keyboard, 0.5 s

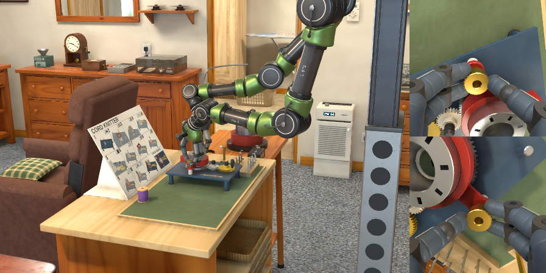R -14 680 2165, 6 99 -11, -47 12 87, 16, tips 0 -17 143, 12 15 146, -12 15 145. L -66 679 2025, -8 99 9, -70 -12 71, 15, tips 0 17 145, 12 -15 146, -12 -15 146. Base. Camera 795, 0 28 96, 100 1 0

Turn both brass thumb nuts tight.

R> a1 e43 x15 L> d1 e43 x15 thumb 0 0 1
